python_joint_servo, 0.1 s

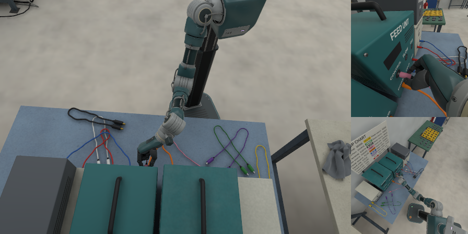R joints 25 16 25 87 -29 -75 91, 568 -552 159, 60 -20 -77, -33 -94 -1, 3, tips 16 34 124, 16 60 125, 7 45 63, -10 43 56, -22 42 50. Torso joints 785. Base. Camera 853 -594 1108, -44 21 -87, 31 95 8
arm.servo_j([0.433, 0.275, 0.442, 1.524, -0.511, -1.305, 1.593])
arm.gripper.move(0.003)
arm.move_thumb(0.016, 0.034, 0.124)
arm.move_index(0.016, 0.060, 0.125)
arm.move_middle(0.007, 0.045, 0.063)
arm.move_ring(-0.010, 0.043, 0.056)
arm.move_little(-0.022, 0.042, 0.050)
torso.move(0.785)
base.move(0.000, 0.000, 0.000)

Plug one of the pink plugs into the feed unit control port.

arm.servo_j([0.447, 0.282, 0.425, 1.498, -0.521, -1.301, 1.625])
arm.gripper.move(0.000)
arm.move_thumb(0.021, 0.063, 0.111)
arm.move_index(0.022, 0.031, 0.112)
arm.move_middle(0.007, 0.045, 0.062)
arm.move_ring(-0.011, 0.043, 0.056)
